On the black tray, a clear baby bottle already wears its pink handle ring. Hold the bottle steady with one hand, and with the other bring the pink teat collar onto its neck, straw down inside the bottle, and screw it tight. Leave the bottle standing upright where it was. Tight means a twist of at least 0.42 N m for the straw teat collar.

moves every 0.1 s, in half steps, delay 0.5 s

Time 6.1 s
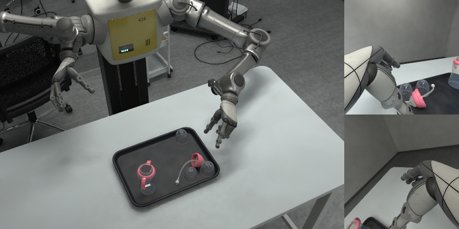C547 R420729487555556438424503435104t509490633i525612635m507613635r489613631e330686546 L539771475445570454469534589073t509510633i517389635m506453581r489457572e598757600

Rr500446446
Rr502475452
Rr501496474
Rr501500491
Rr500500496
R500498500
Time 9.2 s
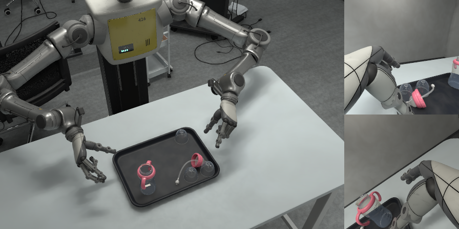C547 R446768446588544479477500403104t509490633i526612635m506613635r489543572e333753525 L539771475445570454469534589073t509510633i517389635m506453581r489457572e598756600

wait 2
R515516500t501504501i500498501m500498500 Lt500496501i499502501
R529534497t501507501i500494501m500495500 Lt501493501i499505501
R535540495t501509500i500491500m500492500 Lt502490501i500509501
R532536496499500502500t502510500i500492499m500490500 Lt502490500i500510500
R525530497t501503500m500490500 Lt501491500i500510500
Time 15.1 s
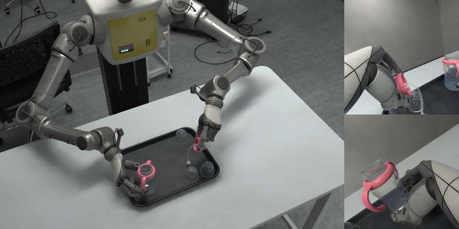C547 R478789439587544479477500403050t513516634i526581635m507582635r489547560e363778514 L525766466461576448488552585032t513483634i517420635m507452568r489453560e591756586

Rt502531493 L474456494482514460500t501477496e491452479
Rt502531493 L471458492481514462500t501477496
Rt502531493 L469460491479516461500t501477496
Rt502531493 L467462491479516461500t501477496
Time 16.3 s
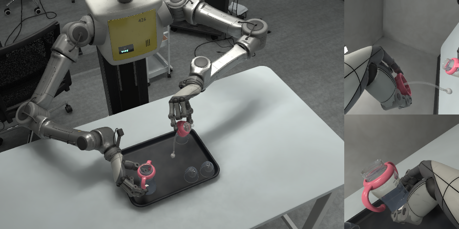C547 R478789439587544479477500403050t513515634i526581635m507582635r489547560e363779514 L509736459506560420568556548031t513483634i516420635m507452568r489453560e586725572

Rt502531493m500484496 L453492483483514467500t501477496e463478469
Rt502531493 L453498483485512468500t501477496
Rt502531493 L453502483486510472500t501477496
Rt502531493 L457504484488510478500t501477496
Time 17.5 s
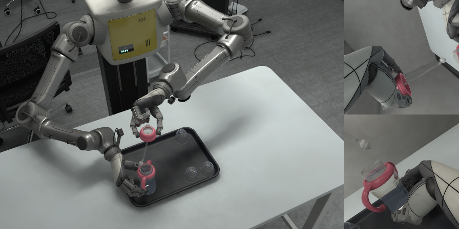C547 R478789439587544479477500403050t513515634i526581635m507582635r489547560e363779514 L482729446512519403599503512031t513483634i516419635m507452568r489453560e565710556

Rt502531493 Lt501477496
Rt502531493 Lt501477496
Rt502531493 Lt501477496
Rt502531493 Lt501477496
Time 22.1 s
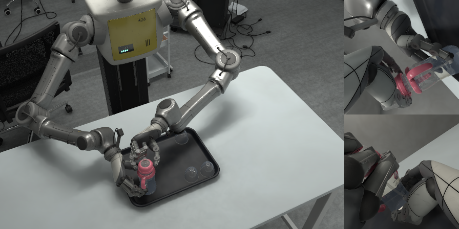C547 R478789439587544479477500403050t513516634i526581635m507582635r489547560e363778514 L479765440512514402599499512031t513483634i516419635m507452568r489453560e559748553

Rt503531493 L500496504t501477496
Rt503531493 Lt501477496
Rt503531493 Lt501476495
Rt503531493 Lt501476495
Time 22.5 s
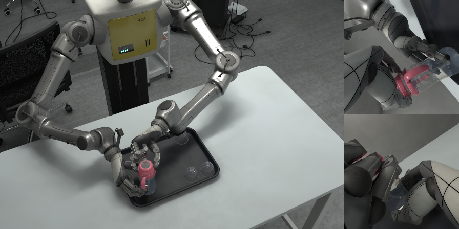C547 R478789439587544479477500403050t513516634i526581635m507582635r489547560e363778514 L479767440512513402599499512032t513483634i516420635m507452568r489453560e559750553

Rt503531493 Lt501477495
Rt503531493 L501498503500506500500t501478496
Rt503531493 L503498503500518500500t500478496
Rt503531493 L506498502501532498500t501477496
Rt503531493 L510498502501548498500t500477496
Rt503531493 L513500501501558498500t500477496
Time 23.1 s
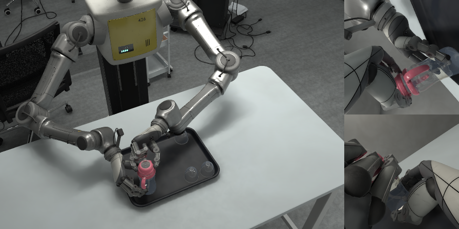C547 R478789439587544479477500403050t513516634i526581635m507582635r489547560e363778514 L479767440512514402599499512031t513483634i516419635m507452568r489453560e559750553

Rt503531493 L515500500500562500500t500477496
Rt503531493 L512500498500558500500t500477496
Rt503531493 L507500499500546500500t500476496
Rt503531493 L504498500500530500500t500486498i502513498
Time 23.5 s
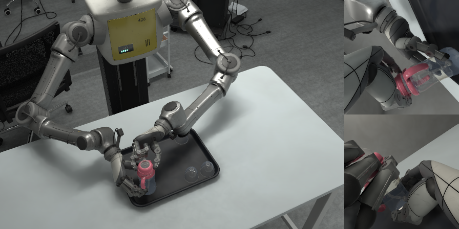C547 R478789439587544479477500403050t513516634i526581635m507582635r489547560e363779514 L479767440499514401600498499032t513483634i516420635m507452568r489453560e560755555

Rt503531493 L502498501500514500500t500498500i500502500
Rt503531493 L501498503t500501500i500499500
Rt503531493
Rt503531493 Li500499500
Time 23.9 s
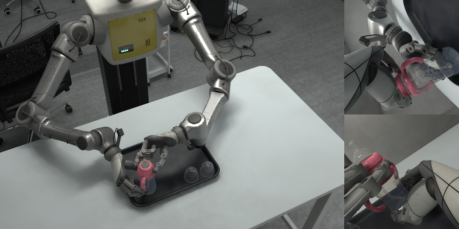C547 R478789439587544479477500403050t513516634i526581635m507582635r489547560e363779514 L480767440458515411590497457032t513484634i516420635m507452568r489453560e553761553

Rt503531493 Lt500501500
Rt503531493 Lt499504500i500496500
Rt503531493
Rt503531493 Lt500502500m500500502r500501502
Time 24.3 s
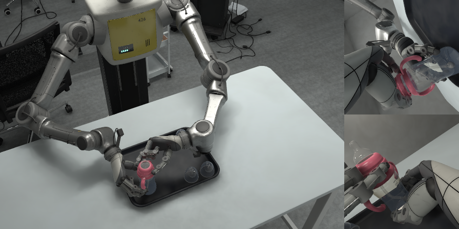C547 R478789439587544479477500403050t513516634i526581635m507582635r489547560e363779514 L480767440445515417583497445034t513485634i516418636m507452568r489453560e548759550

Rt503531493 Lt500499500i500498500m500501506r500502505
Rt503531493 L500496504503496497500t500501500i501496500m500502508r500501506
Rt503531493m499484495 L498492506510482496500t500501500m500501508r500501506
Rt503531493 L495486507522464494500m500500506r500501505
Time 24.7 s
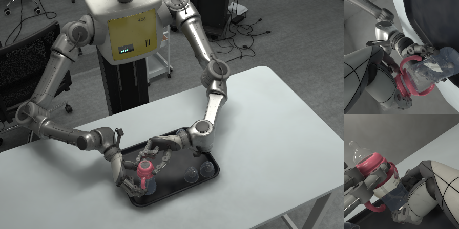C547 R478789439587544479477500403050t513516634i526581635m507582635r489547560e363778514 L480767440446515417583497445037t512487634i516416635m507452568r489453560e548759550

Rt503531493 L492484510532448492500i500499500r500502504
Rt503531493 L488480508538438492500r500501503
Rt503531493 L485482509541436500500t500499500
Rt503531493 L484482506540434504500
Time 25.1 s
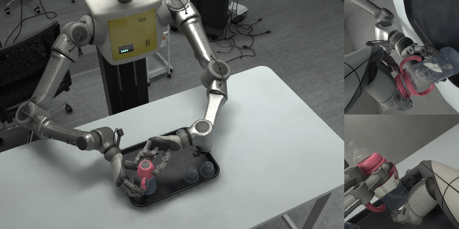C547 R478789439587544479477500403050t513516634i526581635m507582635r489547560e363778514 L479767440447516417584497446040t512489634i516412635m507453574r489455565e548758550

Rt503531493 L488486504538432507500
Rt503531493 L491486501530428510500e348280486
R499498502t503531493 L493492497517422507500e295320499
Rt503531493 L502494496504428500500e291380508
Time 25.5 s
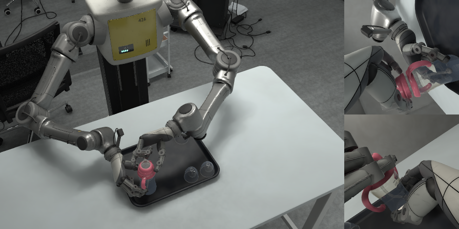C547 R478789439587544479477500403050t513516634i526581635m507582635r489547560e363778514 L479765440480538410598500479042t512490634i516410635m507453580r489456570e559744551

Rt503531493 L507490499499456497500e387452507
Rt503531493m500484496 L507492503499484497500e489506495
R509498504t503531493 Le535530489
Rt503531493 Le547540487
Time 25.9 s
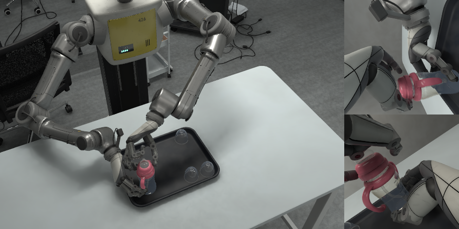C547 R478789439587544479477500403050t513515634i526581635m507582635r489547560e363778514 L476764441519561423596506529042t512490634i516410635m507453580r489456571e541696547

Rt503531493 Le551548487
R497498503t503531493 Le556560486
Rt503531493 Le557570487
Rt503531493 Lt500502500i500501500e553576487
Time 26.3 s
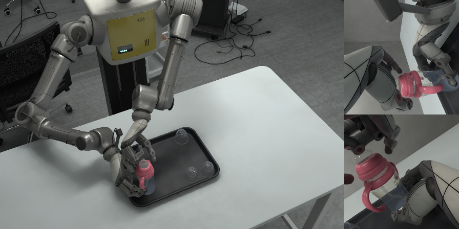C547 R477789439587544479477500403050t513515634i526581635m507582635r489547560e363778514 L477763441543563436581505559041t512489634i516410635m507453580r489456571e518682548

R501498503t503531493 L502498501498488499500t500498500i500504500e517558485
Rt503531493 L499500497498472499500t501497500i500506500
Rt503531493 L494498500498474499500t501493500i500508500
R499498502t503531493 L494498504498488499500t502491500i500509500
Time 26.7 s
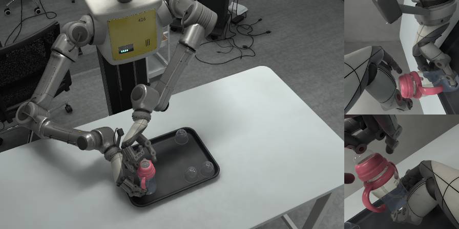C547 R478789439587544479477500403050t513515634i526581635m507582635r489547560e363779514 L477763441543563436580505559041t512489634i516410635m507453580r489456571e529691546

Rt503531493 Lt502491500
Rt503531493 L503498503t500501500i500501500
Rt503531493 Lt500498500i501508499m500500499r500500499
Rt503531493 Lt500497500m500500498r500500497
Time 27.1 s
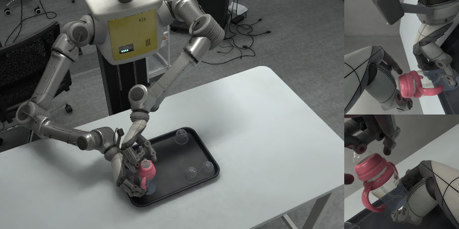C547 R478789439587544479477500403050t513515634i526581635m507582635r489547560e363778514 L478764440550563440574505567038t512488634i516413635m507453580r489456571e533701543

Rt503531493 L501498503500510500500t500493499i501509499m500500497
Rt503531493 L505498504500524500500t500492499m500500497r500500497
Rt503531493 L510500508500540500500t500492499i500508499
Rt503531493 L511500509501556498500t500491499i500510499m500500498
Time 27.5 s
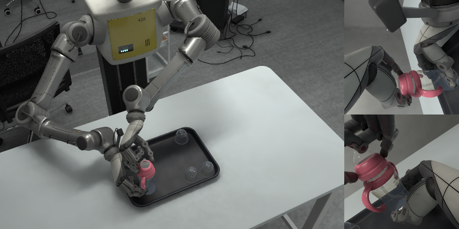C547 R478789439587544479477500403050t513515634i526581635m507582635r489547560e363778514 L478764441553563443570505571030t513482634i516419636m507453580r489456571e531701543

Rt503531493 L511500509503566499500t500490499i501511498r500499499
Rt503531493 L512500507503568499500t501488498i502513497m500499498r500499498
Rt503531493 L513500505502568501500t500486498i502514497
Rt503531493 L514500504502568501500t501484498i502515497m500500498r500500498
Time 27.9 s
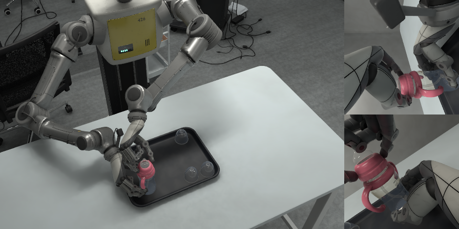C547 R477789439587544479477500403050t513515634i526581635m507582635r489547560e363778514 L477763440548562439576505565029t513482634i517421636m507453577r489456568e534701544

Rt503531493 L514500502503568499500t501483498i502516497m500500498
Rt503531493 L513500501503566499500t501482497m500500498r500499498
Rt503531493 L511500500503558499500t501481497i503518496
Rt503531493 L508500501502544501500t501483497i503517496m500500499
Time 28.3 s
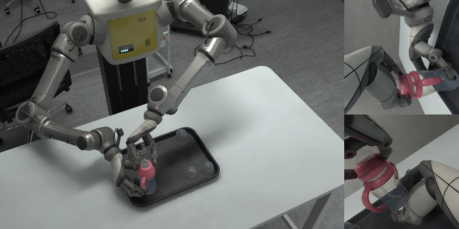C547 R478789439587544479477500403050t513515634i526581635m507582635r489547560e363778514 L478764441518563424597503525028t513482634i516422635m507453574r489455566e548704548

Rt503531493 L506500502502526501500t500492499i501508499
Rt503531493 Lt500501500i499500500m500500501r500501501
Rt503531493 L500500504i500499500m500500501
Rt503531493 Lt500501500i500499500
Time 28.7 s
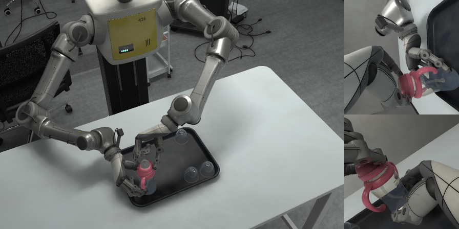C547 R478789439587544479477500403050t513515634i526581635m507582635r489547560e363778514 L479764441480563425597502476028t513481634i516422636m507452572r489455564e548707547

Rt503531493 Li500499500
Rt503531493 Lt500502500i500498500
Rt503531493 Lt499504500i500495500
Rt503531493 Lt499504500i500496500
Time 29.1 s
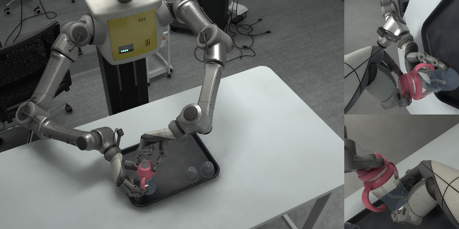C547 R478789439587544479477500403050t513515634i526581635m507582635r489547560e363778514 L480764441465564432590502456029t513482634i515422636m507452571r489454563e542712544

Rt503531493 Lt499504500i500498500
Rt504531493 Lt500501500i500498500m500500503r500501502
Rt504531493 L498496504500488500500t500502500i501495500m500501505r500501505
Rt504531493 L496496505499470502500t500501500m500500506r500501505
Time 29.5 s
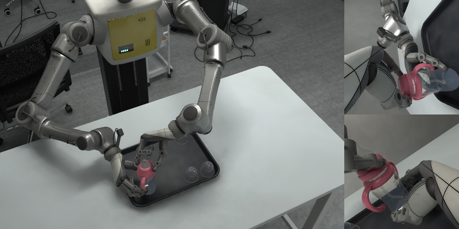C547 R478789439587544479477500403050t513515634i526581635m507582635r489547560e363778514 L480764441465564432590502456032t513484634i515420636m507452572r489455564e542712544

Rt504531493 L493494506497450501500t500499500m500500505r500500504
Rt504531493 L489494506497430503500
Rt504531493 L487494505498420504500t500498500r500500502
Rt504531493 L487496505498418504500
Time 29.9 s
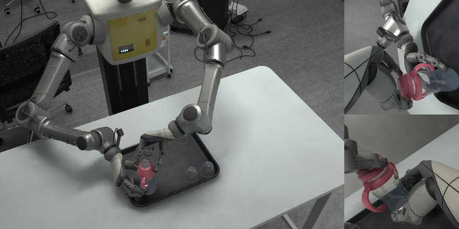C547 R478789439587544479477500403050t513515634i526581635m507582635r489547560e363778514 L480764441465564432590502456038t512488634i515416636m507453573r489456565e542712544

Rt504531493 L486498503497416503500
Rt504531493 L487500499496418500500t500502500e425490473
Rt504531493 L490500498498428499500t500498500i500503500
Rt504531493 L491498501499446497500t501497500i500504500
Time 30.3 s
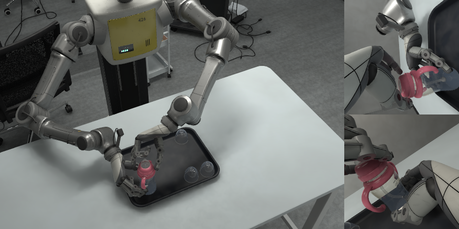C547 R478789439587544479477500403050t513515634i526581635m507582635r489547560e363778514 L479764441491563423600503491040t512488634i516411636m507453579r489456570e550706548

Rt504531493 L497498503499468497500t501493500i500507500
Rt504531493 L498498504498486499500t502491500i500509500
R503498503t504531493 Lt501492500i500506500
Rt504531493 L501498503t499502500i500503500
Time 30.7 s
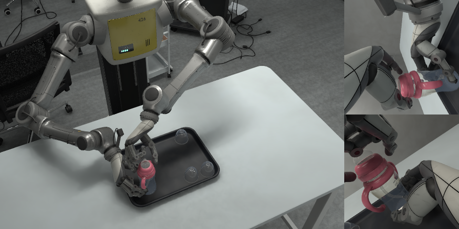C547 R478789439587544479477500403050t513515634i526581635m507582635r489547560e363778514 L478764440535563431587506550039t512487634i516411636m507453580r489456571e543704545

Rt504531493 Lt500496499i501508498m500500499r500500499
Rt504531493 Lt500496499m500500497r500500497
Rt504531493 L503498503501510498500t501491499i501509499
Rt504531493 L504498506501524498500t500491499i500507499m500500497r500500497
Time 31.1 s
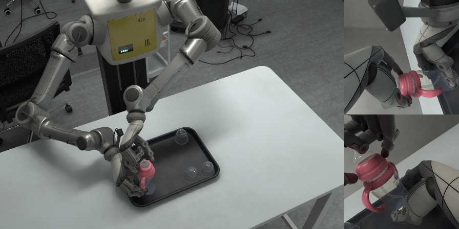C547 R478789439587544479477500403050t513515634i526581635m507582635r489547560e363778514 L478764441553563443570505571031t513482634i516418636m507453580r489456571e532702543

Rt504531493 L508500508500542500500t500491499i500508499
Rt504531493 L511500509500556500500t500490499i501510499m500500498r500499498
Rt504531493 L514500508503564499500t500489498i501511498m500500498r500499498
Rt504531493 L512500507503568499500t501487498i502513498m500500498
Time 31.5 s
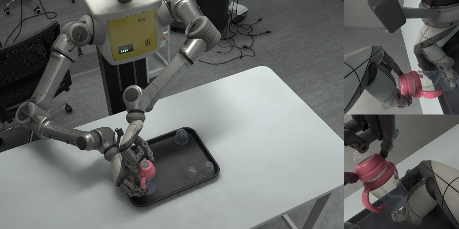C547 R478789439587544479477500403050t513515634i526581635m507582635r489547560e363778514 L477764441553563443570505571030t513483634i516421635m507453578r489456570e532702543

Rt504531493 L511500505502568501500t501486498i502514497m500500498r500500498
Rt504531493 L512500503502568501500t500485498i502515497
Rt504531493 L514500502503568499500t500484498i502516497m500500498r500499498
Rt504531493 L513500501503568499500t500483497i502517496
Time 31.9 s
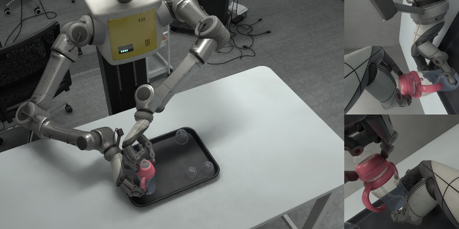C547 R478789439587544479477500403050t513515634i526581635m507582635r489547560e363779514 L478764441536562430587504548028t513482634i516421636m507453575r489456567e543704545

Rt504531493 L510500502502558501500t501481497i503518496m500499498
Rt504531493 L508500501503544499500t501480496i503519495r500500499
Rt504531493 L504500502503526499500t501478496i503520495m500499498r500500498
Rt504531493 Lt501477496i503521495
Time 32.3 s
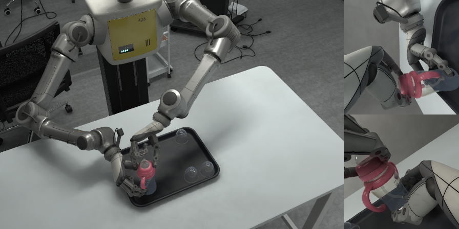C547 R478789439587544479477500403050t513516634i526581635m507582635r489547560e363779514 L479764441499563422600502501028t513481634i516422636m507453573r489456565e551706548

Rt504531493 L500500504500502500500t501476495i503522494m500500498r500499498
Rt504531493 Lt501477495
Rt504531493 Lt501479496i503520495m500500499
Rt504531493 Lt500491499i501509499
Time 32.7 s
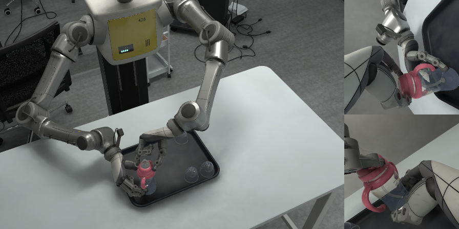C547 R478789439587544479477500403050t513515634i526581635m507582635r489547560e363779514 L480764441468564430591501459028t513481634i516422635m507452571r489455563e544710545

Rt504531493 Lt500501500i501500500m500500501r500501501
Rt504531493 Li500499500
Rt504531493
Rt504531493 Lt500501500i500499500
